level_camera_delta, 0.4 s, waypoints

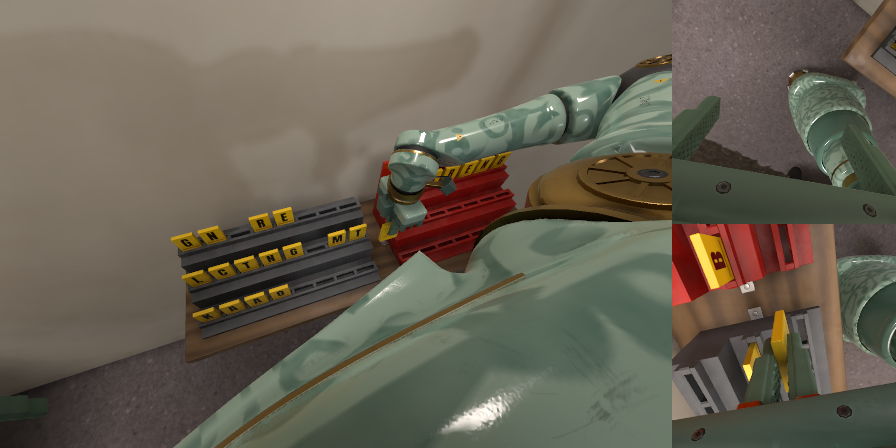R 130 480 314, 0 100 -1, 32 0 -95, 8. L -427 385 -57, 0 100 0, 79 0 62, 110. Base. Head -38 56. Camera 1455, 0 83 56, 100 0 0

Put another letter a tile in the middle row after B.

R609491573500500500492 L500500500 B500500500
